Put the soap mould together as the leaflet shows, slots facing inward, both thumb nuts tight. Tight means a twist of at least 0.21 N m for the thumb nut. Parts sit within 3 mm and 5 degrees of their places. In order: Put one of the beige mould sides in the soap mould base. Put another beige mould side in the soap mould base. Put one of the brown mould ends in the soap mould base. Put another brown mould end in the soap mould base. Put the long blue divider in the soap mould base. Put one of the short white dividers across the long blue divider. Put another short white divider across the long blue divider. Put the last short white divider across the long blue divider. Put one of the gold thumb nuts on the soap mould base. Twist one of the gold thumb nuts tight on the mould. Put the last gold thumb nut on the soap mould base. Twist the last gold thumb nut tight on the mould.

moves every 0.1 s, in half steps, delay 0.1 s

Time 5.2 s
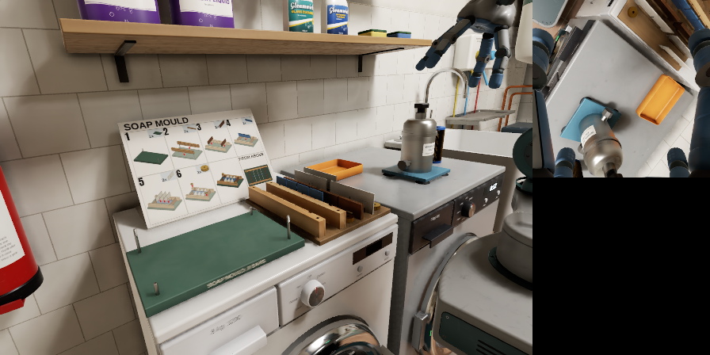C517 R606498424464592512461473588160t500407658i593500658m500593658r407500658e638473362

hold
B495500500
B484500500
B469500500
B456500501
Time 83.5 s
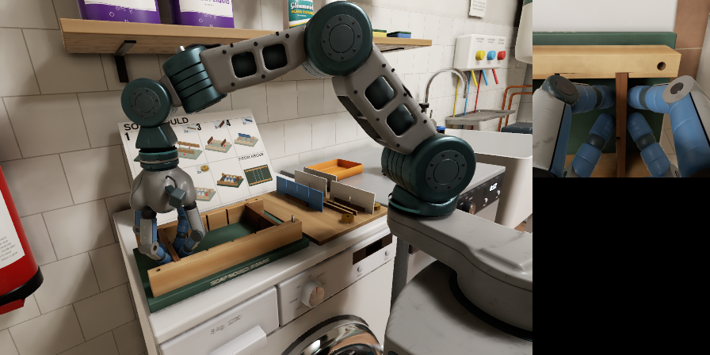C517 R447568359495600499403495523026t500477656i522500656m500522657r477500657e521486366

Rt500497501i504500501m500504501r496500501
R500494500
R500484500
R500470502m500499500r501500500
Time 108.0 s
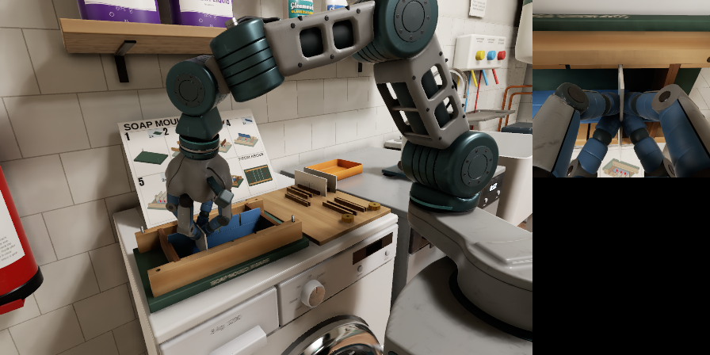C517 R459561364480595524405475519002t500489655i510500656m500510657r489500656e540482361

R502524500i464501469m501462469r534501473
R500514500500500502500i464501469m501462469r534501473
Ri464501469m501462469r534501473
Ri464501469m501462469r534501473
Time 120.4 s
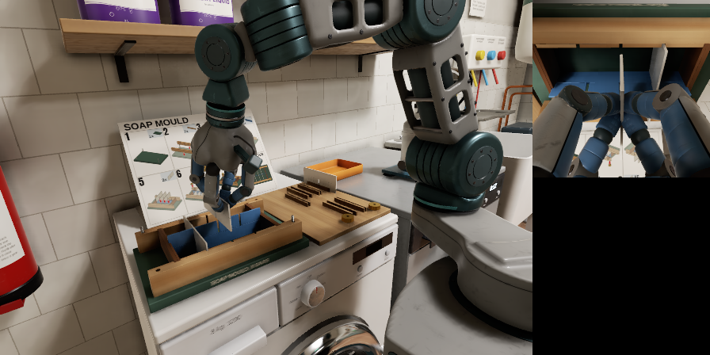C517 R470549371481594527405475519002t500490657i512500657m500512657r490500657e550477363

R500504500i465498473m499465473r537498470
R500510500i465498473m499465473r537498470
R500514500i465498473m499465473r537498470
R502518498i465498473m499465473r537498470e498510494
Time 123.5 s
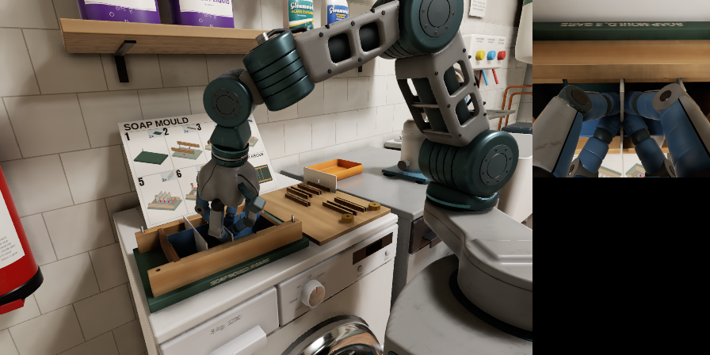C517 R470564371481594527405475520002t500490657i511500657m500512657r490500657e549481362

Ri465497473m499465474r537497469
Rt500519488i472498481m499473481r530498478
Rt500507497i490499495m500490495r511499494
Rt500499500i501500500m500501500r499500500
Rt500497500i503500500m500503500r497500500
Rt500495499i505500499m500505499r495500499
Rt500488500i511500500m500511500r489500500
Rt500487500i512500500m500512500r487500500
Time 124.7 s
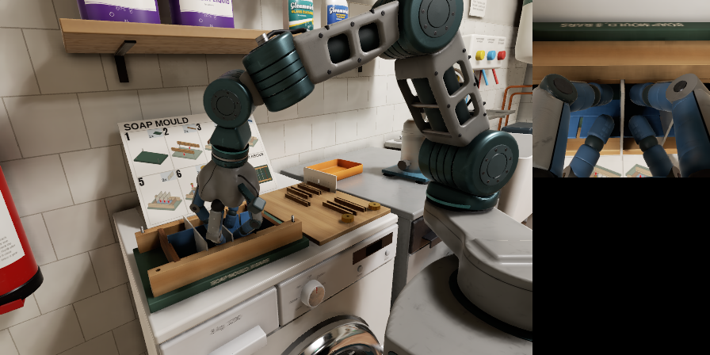C517 R470564371481594527405475519028t500476657i524500657m500524657r476500657e549481362

R500490500i499500500m500499500
R500478500
R500466502
R502458504
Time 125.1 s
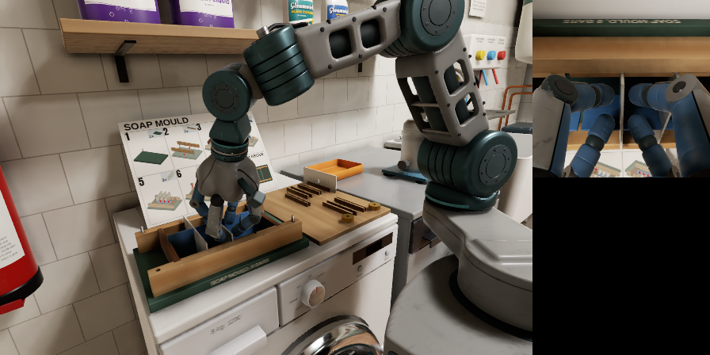C517 R470561370481594527405475519027t500477657i524500657m500523657r477500657e549480362

R511456513498500502500
R520462525496498504500
R532476538494498504500
R541490550494498506500
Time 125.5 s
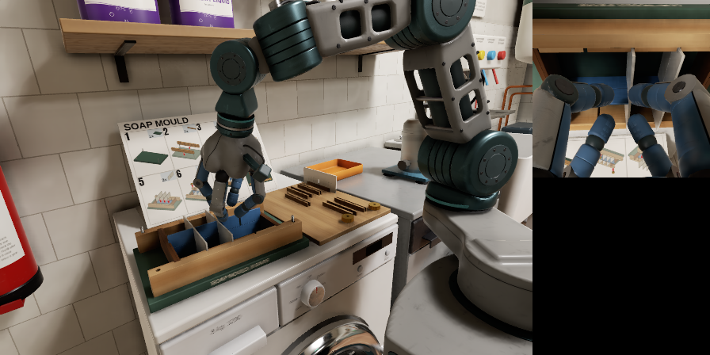C517 R473553374478594525405473519027t500477657i523500657m500523657r477500657e554477365

R550498563492498506500
R559498573492498506500
R565498580492498506500
R571498584492498506500
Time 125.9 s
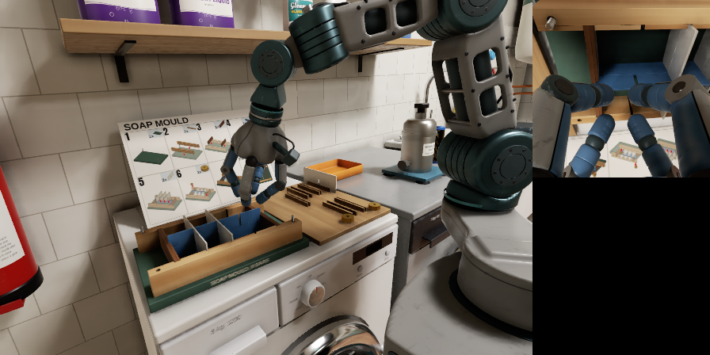C517 R484552388474594520407470519027t500477657i523500657m500523657r477500657e569474370

R576500592494498506500
R578500595494498504500
R578500597
R580500599
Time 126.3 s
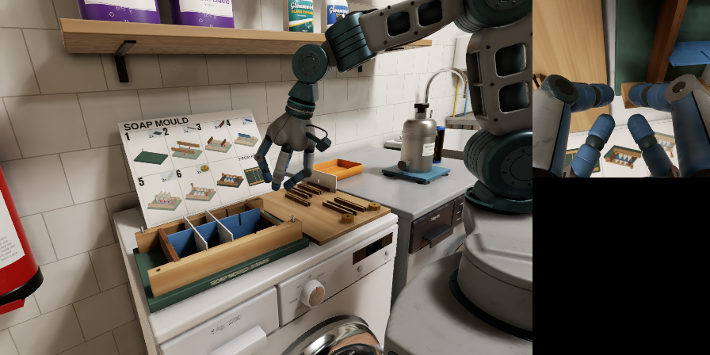C517 R503552410470594515408467519027t500477657i523500657m500523657r477500657e586472372

R580500597502500500500
R578500593504500498500
R574500590504500496500
R567500586506500494500e511510517
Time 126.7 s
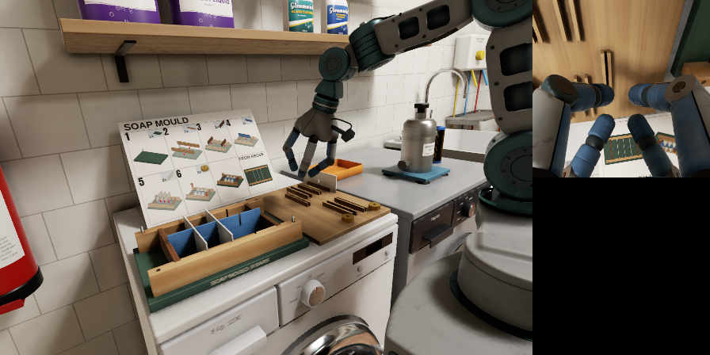C517 R519552431471594517407468518027t500477657i523500657m500523657r477500657e592472375

R563500580505502492500e507512520
R558500571507502492500
R548508561508502494500
R539518550508502494500
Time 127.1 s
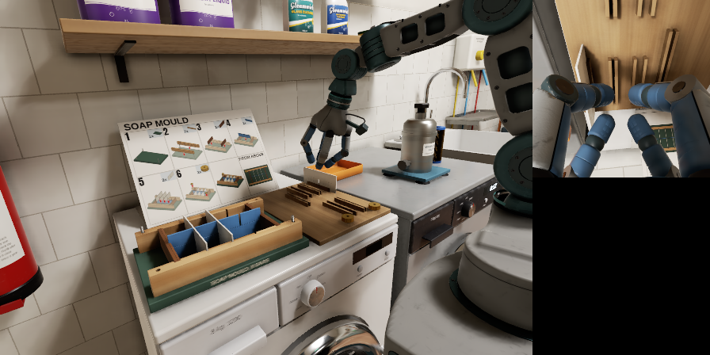C517 R531552445475595521406472517027t500477657i523500657m500523657r477500657e593474378

R530524538506502494500
R522528525
R511524513
R504518504502500500500
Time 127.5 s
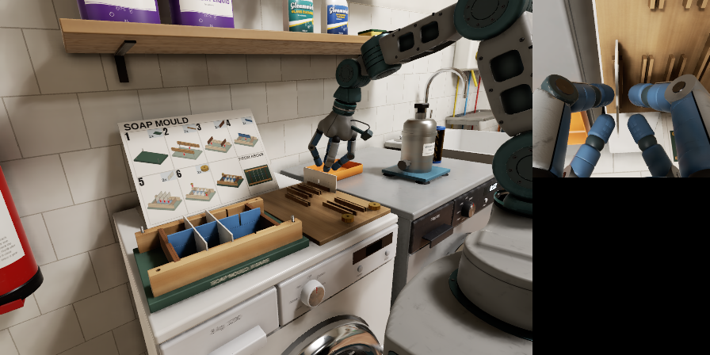C517 R537558452479595523405474517027t500477657i523500657m500523657r477500657e592475381

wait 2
R500500500
hold
R500502500
R500510500
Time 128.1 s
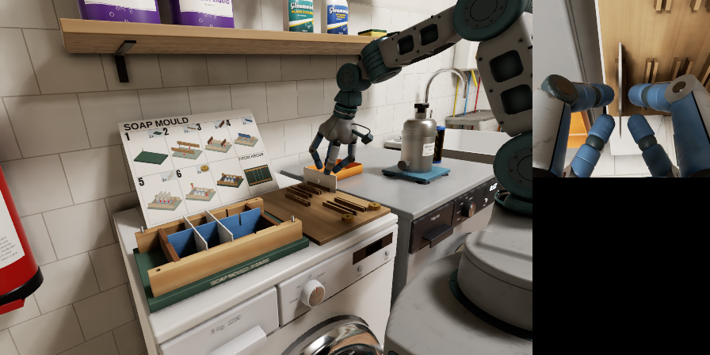C517 R537559453479595524405474517027t500477657i523500657m500523657r477500657e592476382

R500518500
R498524502
R498526502
R500522500
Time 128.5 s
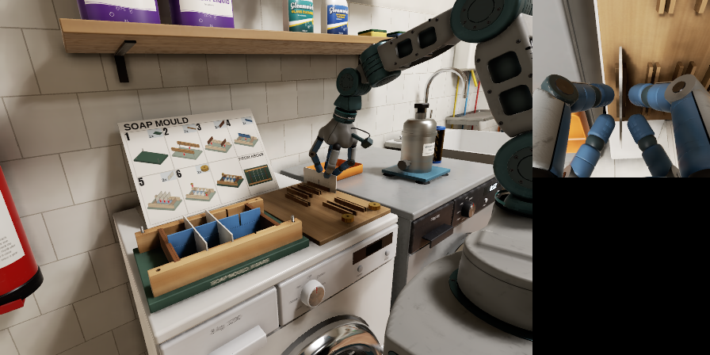C517 R537563453479595524405474517027t500477657i523500657m500523657r477500657e592476383

R500514498
hold
hold
hold
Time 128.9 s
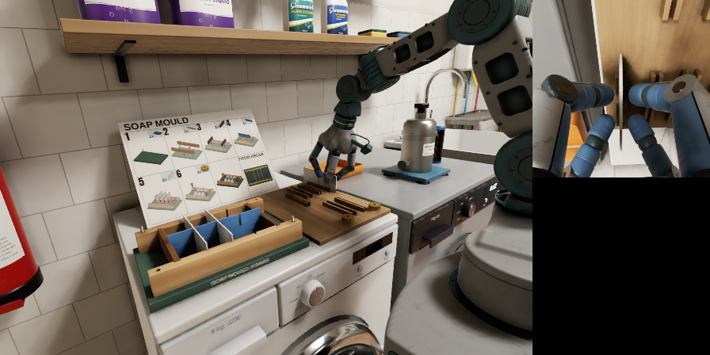C517 R537566453479595524405474517027t500477657i523500657m500523657r477500657e591477384

Rt500504500i496500500m500496500r504500500
hold
Rt500504500i496500500m500496500r504500500
Rt500505500i496500500m500496500r504500500
Ri496500500m500496500r504500500
Rt500505500i496500500m500496500r504500500
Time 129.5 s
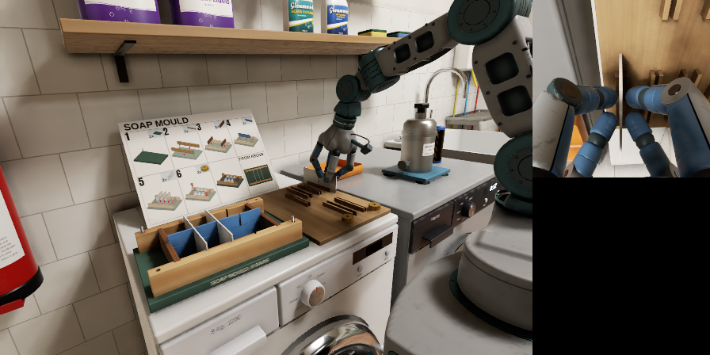C517 R537566453479595524405474517016t500483657i519500657m500518657r482500657e591477383

Rt500505500i496500500m500496500r504500500
Rt500505500i496500500m500496500r504500500
Rt500499500i495500500m500496500r505500500
Rt500499500i501500500m500501500r505500500
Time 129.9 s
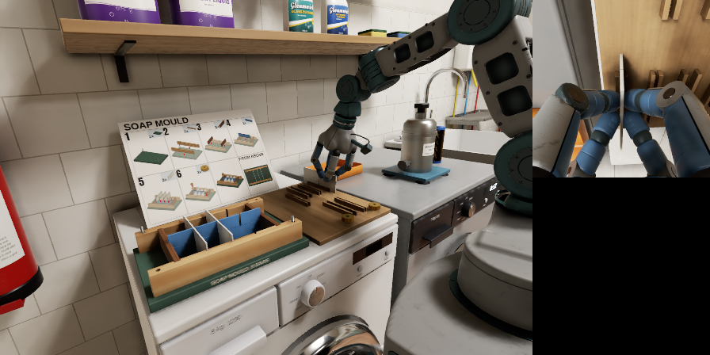C517 R537566453479595524405474517008t500487658i515500658m500514658r486500658e591477383

Rt500506497i493500496m500492496r507500496
Rt500517491i478500486m500477486r522500486
Rt500525484i465500474m500465474r533500473
Rt500526483i463500472m500463471r536500471
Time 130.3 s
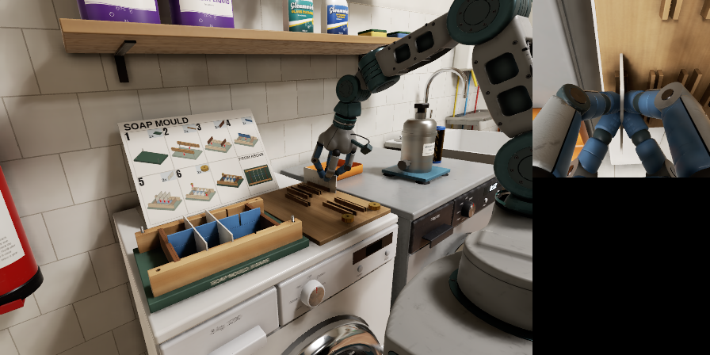C517 R537566453479595524405474517003t500489656i512500656m500512656r489500656e591477383

R500494500i465500473
R500484500m500465472
R496470496
R491456489
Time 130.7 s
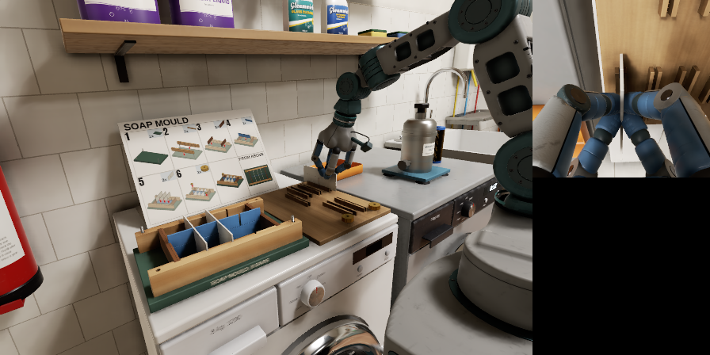C517 R537563452479595524405474517002t500490656i511500656m500511656r490500656e591476382

R483444477
R474440464500500498500
R463444452
R454452441
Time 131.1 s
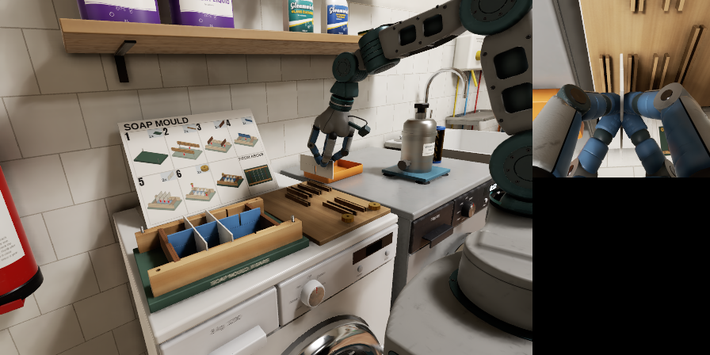C517 R533552447479595524405475517002t500490656i511500656m500511656r490500656e592474378

R450464431500502500500
R443482425502502498500
R439494420
R435498414
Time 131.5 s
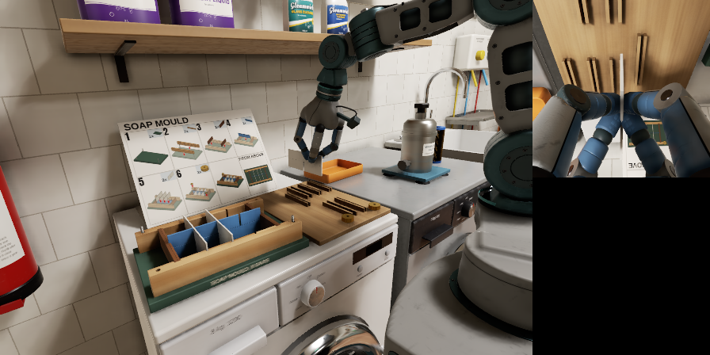C517 R521546431480595525405475517002t500490656i511500656m500511656r490500656e592472373

R434500410500502500500
R432500408500502498500e465506492
R430500408
R432500408
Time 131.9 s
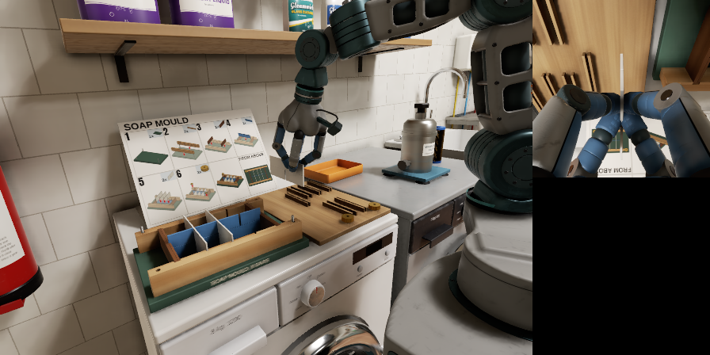C517 R505545409481595526405476519002t500490656i511500656m500511656r490500656e584472371

R432502412502500500500
R437502416502502498500
R441500421
R447500427
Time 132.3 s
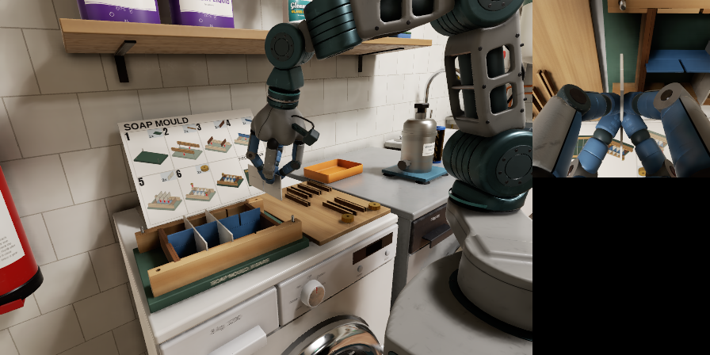C517 R493545393482595527405477519002t500490656i511500656m500511656r490500656e575473370

R454500437
R459502444502500500500
R467508458
R476514469
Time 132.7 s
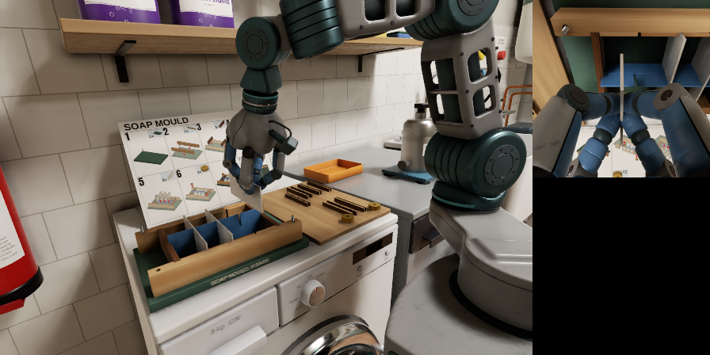C517 R482546379483595528405477519002t500490656i511500656m500511656r490500656e562475366

R487516483
R494514492
R500508498t500525483m499465472r534500473
R502504500m499465472
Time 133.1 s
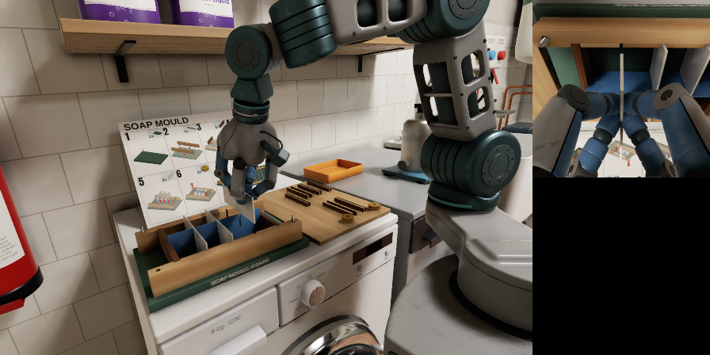C517 R480549377483595528405477519002t500490656i511500656m500511656r490500656e559475365

Rm499465472
Rm499465472
Rm499465472
Rm499465472
R498502502m498465472
R498504502m498465472
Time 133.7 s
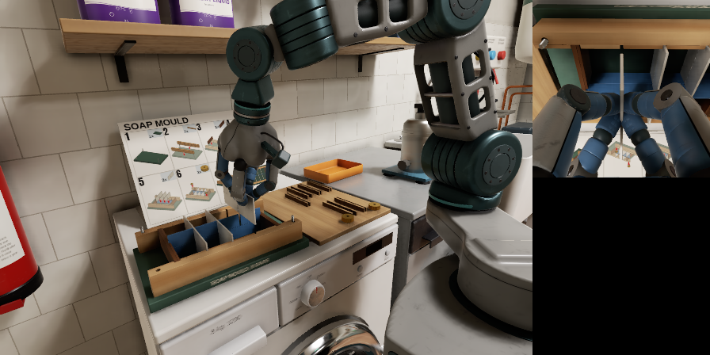C517 R481549377483595528405477519002t500490656i511500656m500511656r490500656e560475365

R498506502m498465472
R500510500t499525483m498465472
R500516500t499525483m498465472
R502518500t499525483m498465472
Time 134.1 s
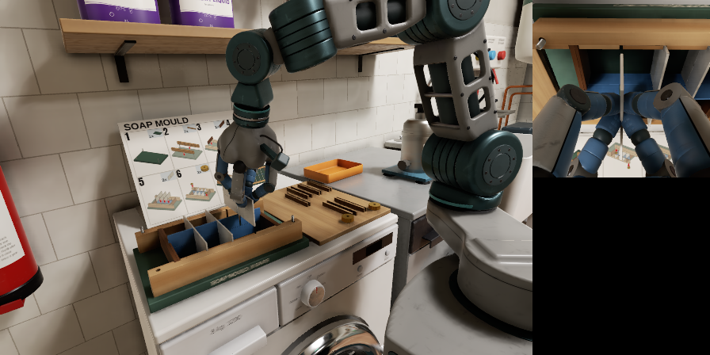C517 R480551377482595528405477519002t500490656i511500656m500511656r490500656e559476365

R502518500t499525483m498465472
R500516500t499525483m498465472
R500512500t499525483m498465472
R500508500t499525483i466501474m498465472r534501473
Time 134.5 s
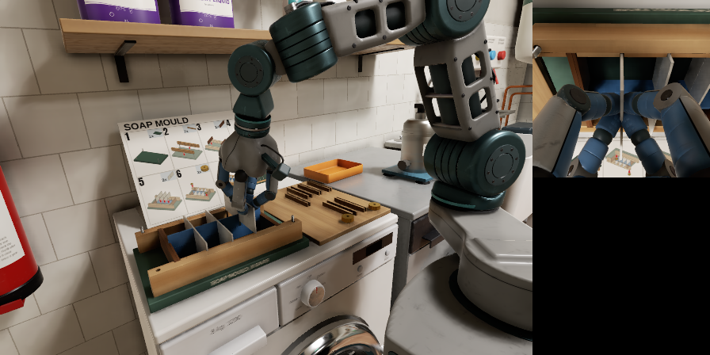C517 R480555377483595528405477519002t500490656i511500656m500511656r490500656e559476365

Rt499525483i466501474m498465472r534501473e502506496
Rt499525483i466501474m498465472r534501473
Rt499525483i466501474m498465472r534501473
Rt499525483i466501474m498465472
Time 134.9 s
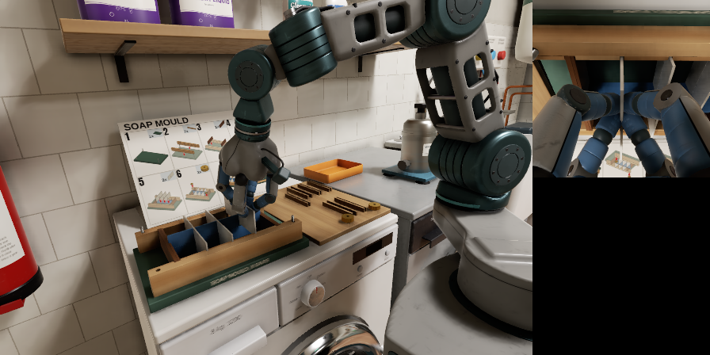C517 R481556377483595528405477519002t500490656i511500656m500511656r490500656e559477365

R500502500t499525483i466501474m498465472
R500508500t499525483i466501474m498465472
R500512500t499525483i466501474m498464472
R500514500t499525483i466501474m498464472
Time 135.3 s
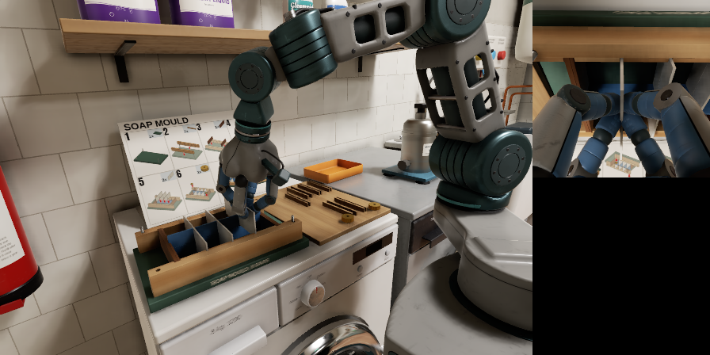C517 R480557377483595528405477519002t500490656i511500656m500511656r490500656e559477365

R502510500t499525483i466501474m498464472r534501474
R502506500t499525483i466501474m498465472r534501474
Rt499525483i466501474m498465472
Rt499525483i466501474m498464472
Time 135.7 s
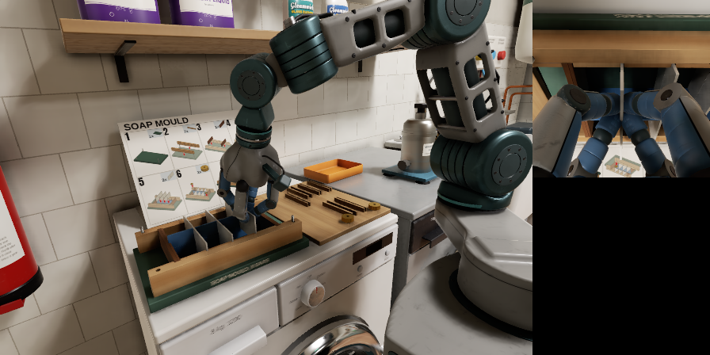C517 R481559377482595527405477519002t500490656i511500656m500511656r490500656e559477365

Rt499525483i466501474m498464472
R500504500t499525483i466501474m498464472
R500514500t499525482i466501474m497464471r534501473
R500524500t499525482i466501474m497464471r534501473
R500526500t499525482i466501474m497464471r534501473
